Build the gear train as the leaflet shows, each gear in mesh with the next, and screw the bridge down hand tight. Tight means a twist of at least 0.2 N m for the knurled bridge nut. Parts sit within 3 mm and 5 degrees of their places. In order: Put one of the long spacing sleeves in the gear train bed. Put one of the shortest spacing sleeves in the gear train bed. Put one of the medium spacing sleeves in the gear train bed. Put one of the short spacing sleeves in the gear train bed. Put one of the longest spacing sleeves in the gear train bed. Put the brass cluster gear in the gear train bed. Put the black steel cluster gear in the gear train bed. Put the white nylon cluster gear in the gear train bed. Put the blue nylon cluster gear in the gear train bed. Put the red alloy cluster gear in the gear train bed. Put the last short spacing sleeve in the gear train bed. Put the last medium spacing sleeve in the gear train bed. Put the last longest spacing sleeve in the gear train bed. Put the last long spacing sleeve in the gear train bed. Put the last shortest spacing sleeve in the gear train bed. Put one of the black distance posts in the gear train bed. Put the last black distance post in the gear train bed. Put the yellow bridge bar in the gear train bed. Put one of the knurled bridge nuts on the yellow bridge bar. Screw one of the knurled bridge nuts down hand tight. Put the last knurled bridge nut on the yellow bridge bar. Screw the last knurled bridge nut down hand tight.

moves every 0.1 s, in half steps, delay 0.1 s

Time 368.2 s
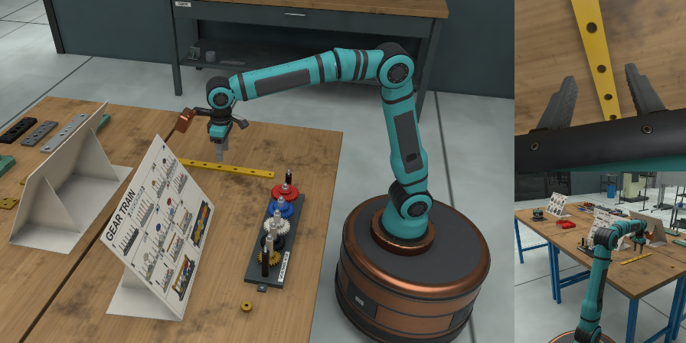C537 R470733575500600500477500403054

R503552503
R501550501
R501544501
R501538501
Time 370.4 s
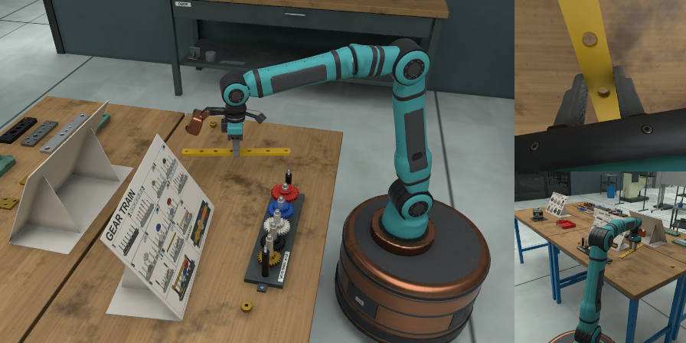C537 R485722566500600500511500401030

R565434408499432499500
R559444399499432499500
R551456393499432499500
R546464387497432500500
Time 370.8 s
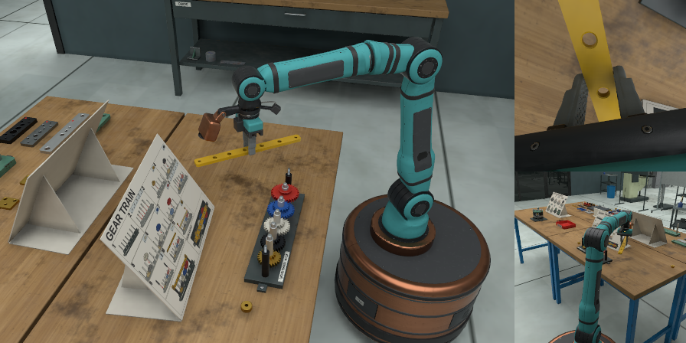C537 R495712550500600501549500413030

R539472383497430500500
R533478377497432500500
R528484371500432500500
R521486366500434500500
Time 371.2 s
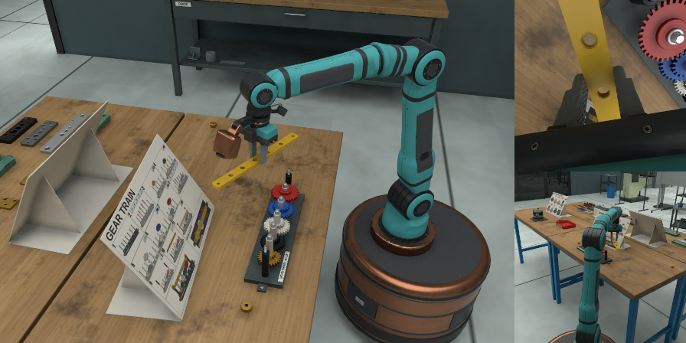C537 R501708529500600500580500440030

R515490366499440499500
R511490373499448499500
R506490391499460499500
R503490415499470499500
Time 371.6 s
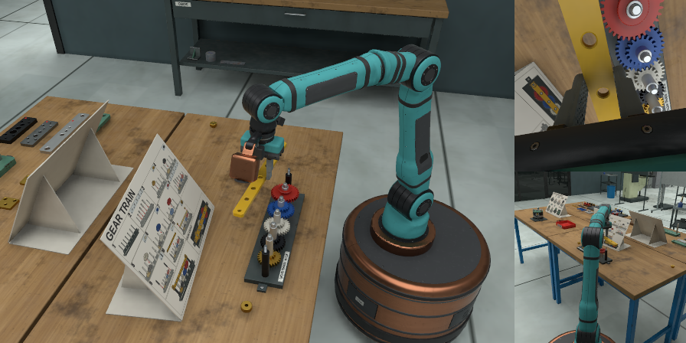C537 R503707508500600501595500470030

R501492450
R501496477499492501500
R502496496499498501500
hold
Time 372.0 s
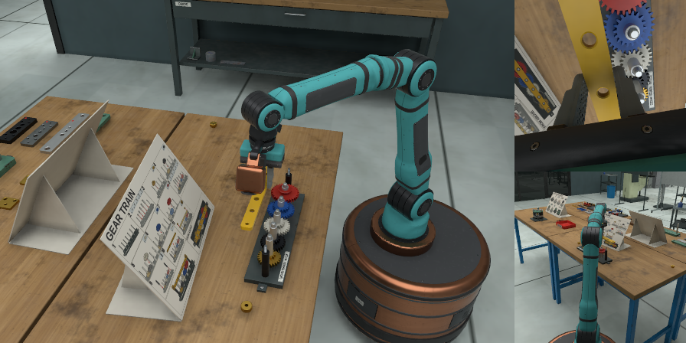C537 R503706501500600500597500477030

hold
R523504487
R545512472
R565518459
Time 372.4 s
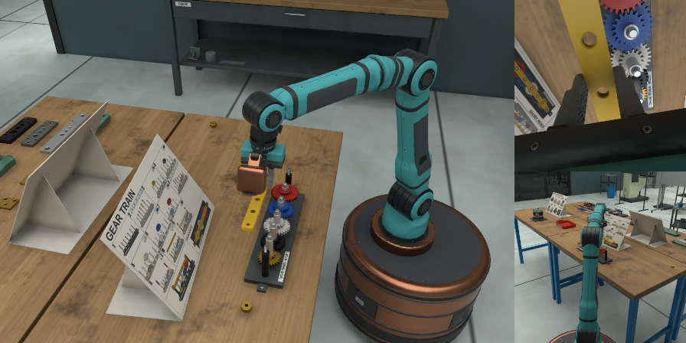C537 R505708499500600500597500477030

R565518459
R548520472
R523520487
R509520498
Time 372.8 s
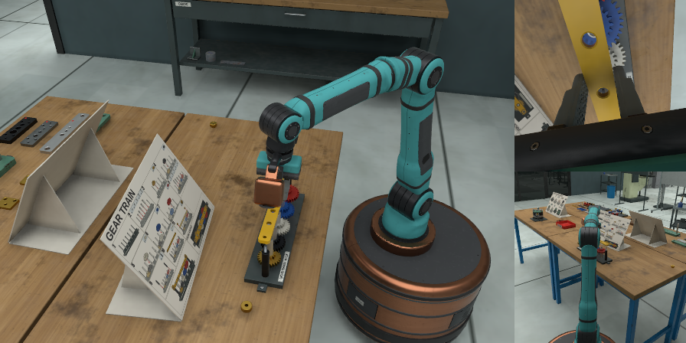C537 R514712493500600500597500477030

R501518501
R504516502
R501512501
R501512501
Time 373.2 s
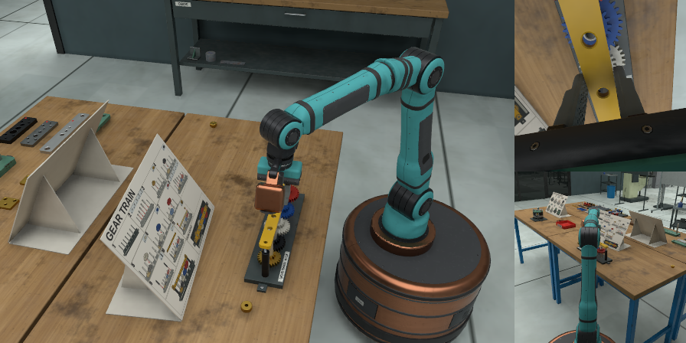C537 R514715493500600500597500477030

R501514501
R503518503
R504520502
R504518502
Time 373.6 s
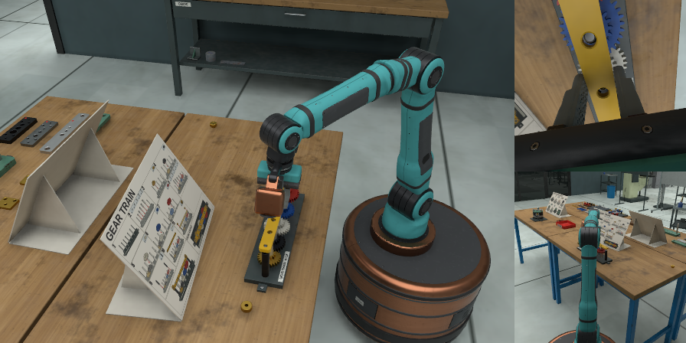C537 R514719493500600500597500477030

R503516500
hold
hold
R501500501
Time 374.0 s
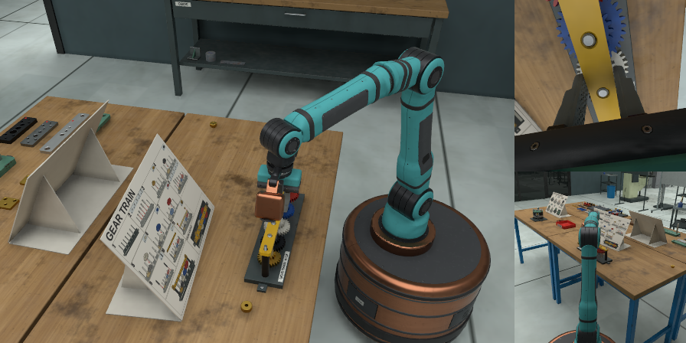C537 R514721493500600500597500477030

hold
hold
R501496501
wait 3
R504498502500500500515
R504498502500500500514
hold
R501496501
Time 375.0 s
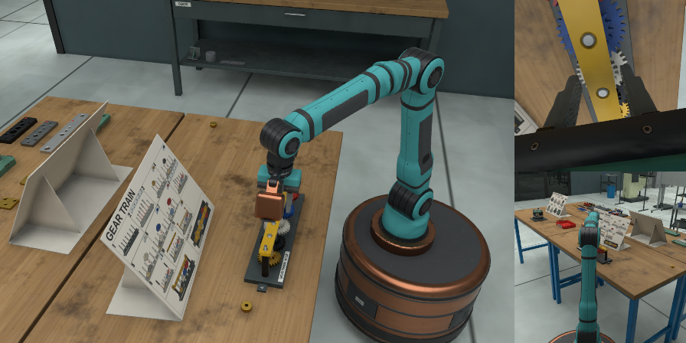C537 R514721493500600500597500477044

hold
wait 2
R499476493500502500500
R492454477500508500500
R478440444500518500500
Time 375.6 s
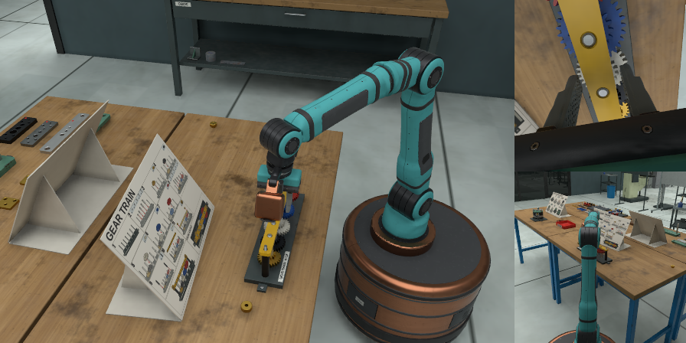C537 R514720493501600500597500477044

R465442412500528500507
R454452385500538500500
R450462372500544500500
R453476366500550500500
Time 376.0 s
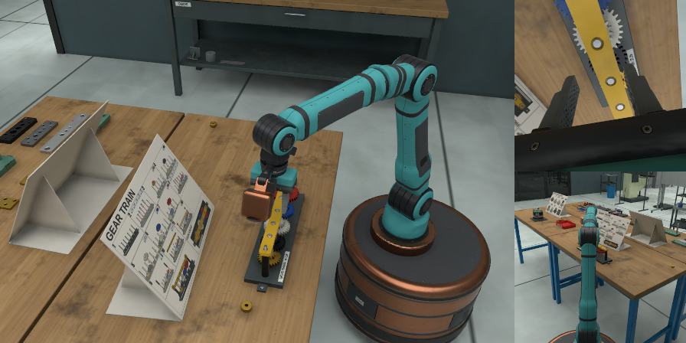C537 R507710478501600500592500460051

R456494364500552500500
R462518364499554501500
R466542368499554501500
R471568380499552501500
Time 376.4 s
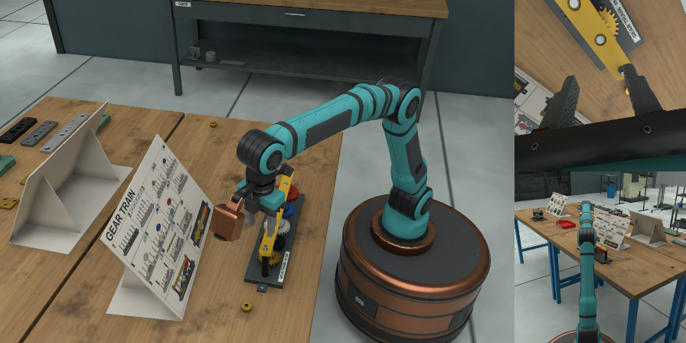C537 R499710454501600500575500434051

R475586393500550500500
R478596409500542500500
R480594423500536500500
R484578441499526501500
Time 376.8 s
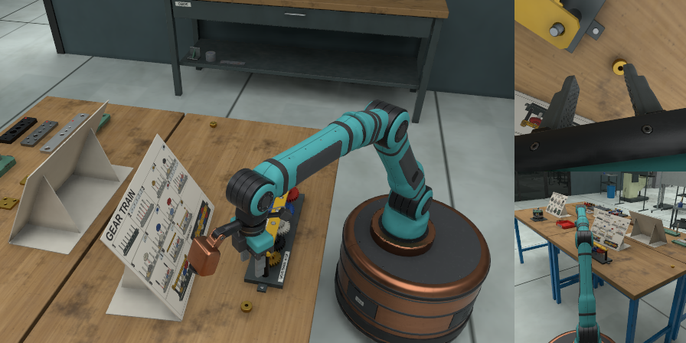C537 R495725436501600500554500416051

R488560457499518501500
R494534476
R499514490
hold
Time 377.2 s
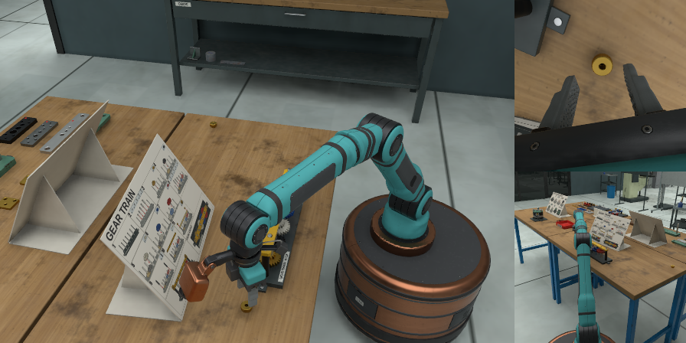C537 R492735429501600500545500411051

hold
hold
R500514500
R500528500
R500540500
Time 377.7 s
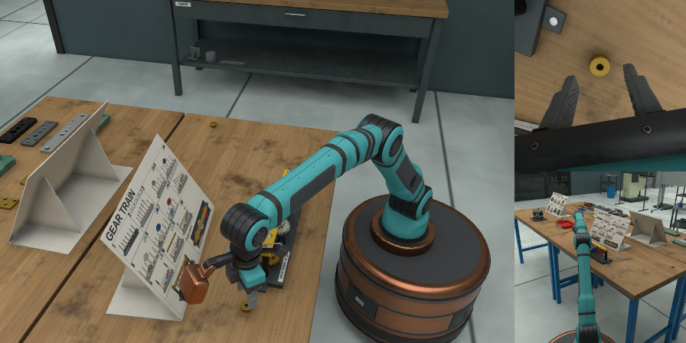C537 R492737429500600500545500411051

R501538501
R503532503
R503528503
hold
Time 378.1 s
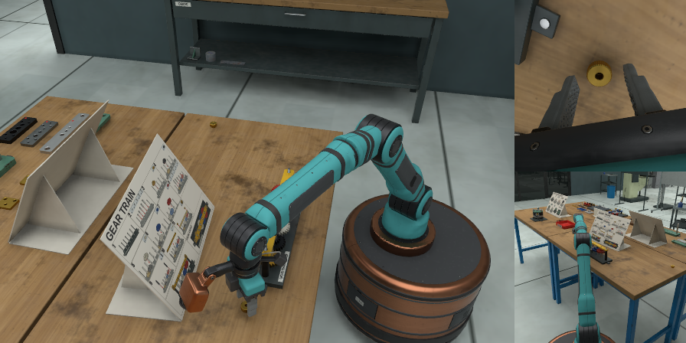C537 R492744429500600500545500411051

R501506501
hold
R503498500500500500466
hold
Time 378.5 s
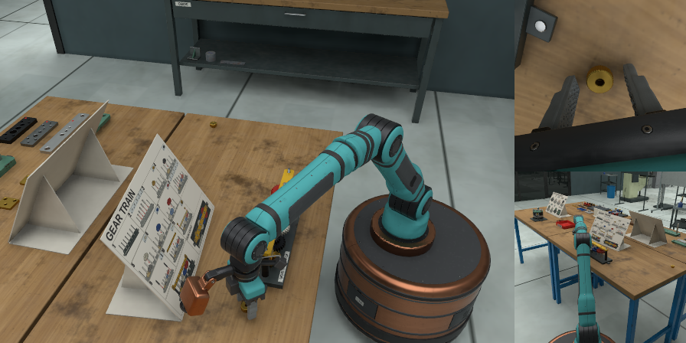C537 R492746429500600500545500411051

hold
hold
hold
hold
R503466503500488500500
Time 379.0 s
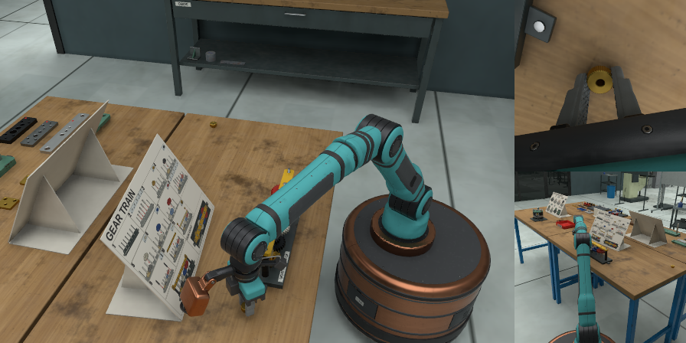C537 R492746428501600500545500411026

R505436506500474500500
R509408513500450500500
R516400520499430501500
R521402529500416500500
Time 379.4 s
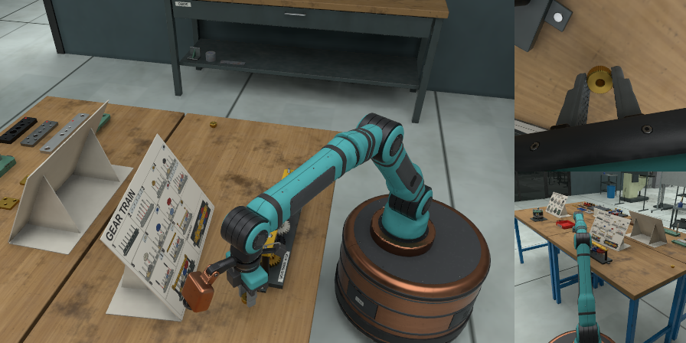C537 R493734430500600500565500424026

R527408538500410500500
R531416545500408500500
R533424551500408500500
R537432555500412500500
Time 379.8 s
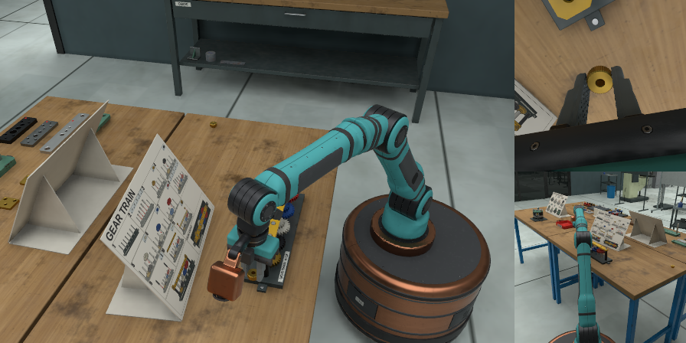C537 R498719437500600500595500469026

R540442561500420500500
R537456561500434500500
R532468558500450500500
R520482539501470499500
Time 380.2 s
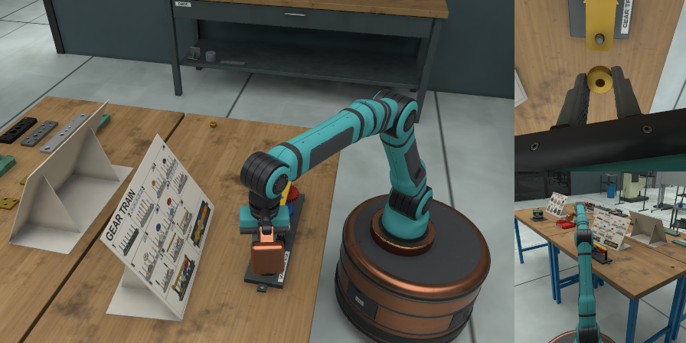C537 R504711447499600500599501511026

hold
hold
hold
hold
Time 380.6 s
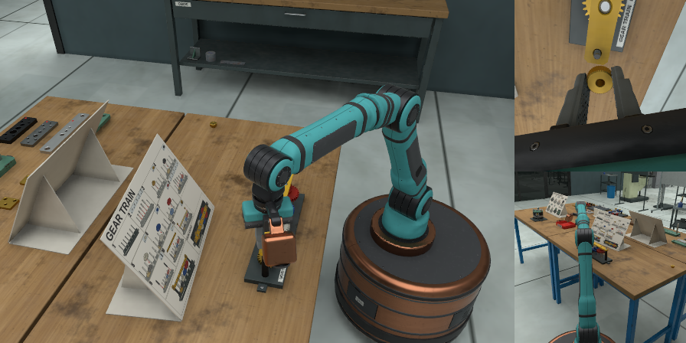C537 R505711449500600501599500517026

hold
hold
R504494502
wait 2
R501472499
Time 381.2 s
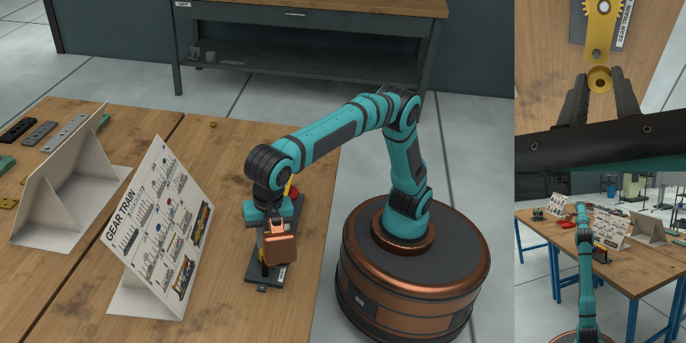C537 R505711449500600501599500517026

R502450496
R501442507
R502452520499500501500
R502472523
